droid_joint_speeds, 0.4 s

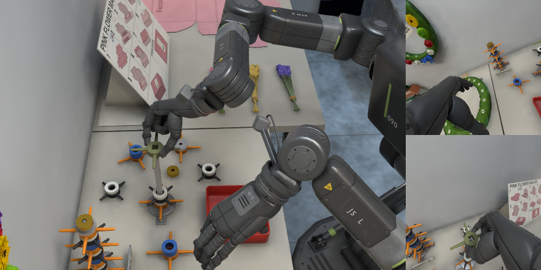R joints 111 26 -86 89 54 -101 131, 646 -136 211, 45 21 -87, 42 -91 0, 18, tips 15 24 124, 15 70 125, 6 43 66, -10 41 58, -21 40 53. L joints 102 31 -61 90 61 -99 49, 599 147 238, 0 0 -100, -100 0 0, 96, tips 15 12 123, 21 -106 124, 4 -106 125, -13 -107 122, -28 -104 102. Torso joints 185. Camera 811 560 973, -25 -65 -72, -93 37 -1

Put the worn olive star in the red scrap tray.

[0.01, 0.01, 0.06, 0.25, 0.04, -0.07, 0.04, 0.97, 0.000, 0.000, 0.000, 0.000, 0.000, 0.000, 0.000, 0.003, -0.005, -0.002, 0.002, -0.003, -0.001, 0.002, -0.002, 0.00, 0.00, 0.00, 0.00, 0.00, 0.00, 0.00, 0.00, 0.000, 0.000, 0.000, 0.000, 0.000, 0.000, 0.000, 0.000, 0.000, 0.000, 0.000, 0.000, 0.000, 0.000, 0.000, 0.000]
